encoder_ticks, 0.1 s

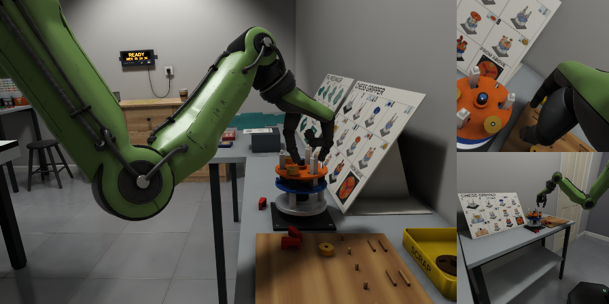R joints 15 19 116 -97 36, 519 -287 169, 4 4 -100, 83 -56 2, 19, tips 15 23 124, 15 71 126, 6 43 74, -10 40 66. Torso joints 765. Base. Camera 53 -676 352, 56 78 -27, 80 -59 -5
2213,2264,3367,941,2454,19,15,23,124,15,71,126,6,43,74,-10,40,66,765,0,0,2048

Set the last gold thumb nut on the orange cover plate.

2169,2312,3356,960,2573,19,15,23,124,15,71,126,6,43,75,-10,40,66,765,0,0,2048
